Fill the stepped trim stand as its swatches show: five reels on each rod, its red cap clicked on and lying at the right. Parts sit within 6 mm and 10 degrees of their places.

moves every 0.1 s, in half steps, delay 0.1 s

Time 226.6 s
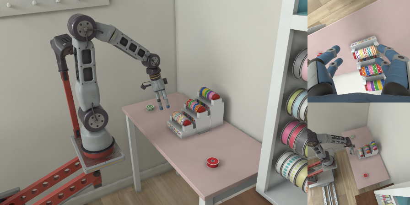C526 R507659577520598502488500599089t519447646i518553646m482553647r482447647e425545538

hold
hold
hold
hold
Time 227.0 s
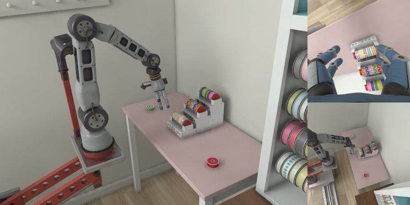C526 R507659577520598502488500599089t519447646i518553646m482553647r482447647e425545538

done
